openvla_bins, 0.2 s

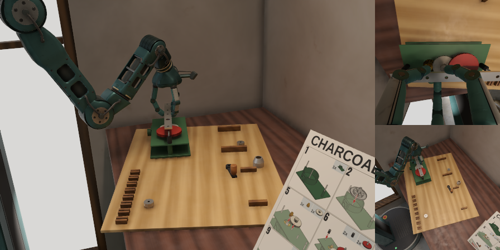R -63 -48 1345, 6 94 35, -45 33 -83, 33, tips 0 -25 153, 22 13 153, -20 12 153. Base. Camera 562, -5 -93 -37

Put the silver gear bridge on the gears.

128 133 130 128 128 128 31 128 128 128 128 128 128 128 128 128 128 128 128
